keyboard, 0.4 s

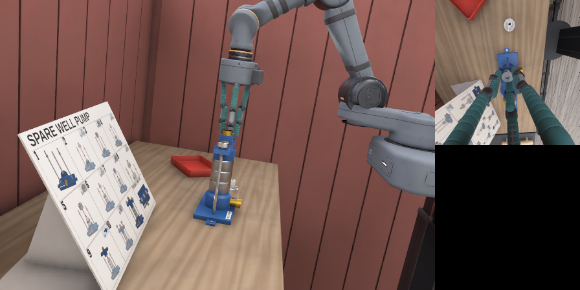R 60 198 1030, 0 100 0, 88 0 48, 28. Base. Camera 410, 3 23 97, 99 -13 0

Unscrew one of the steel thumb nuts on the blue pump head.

> q12 x5
